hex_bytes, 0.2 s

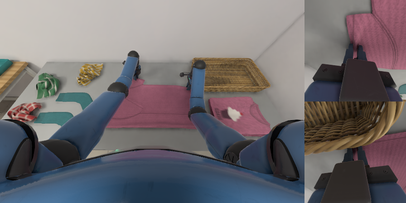R 299 672 522, -1 100 0, -1 0 -100, 17. L -145 671 629, -7 100 5, -55 1 -84, 15. Base. Head 0 60. Camera 1487, 0 87 50, 100 0 0

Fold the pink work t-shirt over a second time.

8007FF8007F27FE800D927FE7FA7F47ED80C802DE2800800800800800
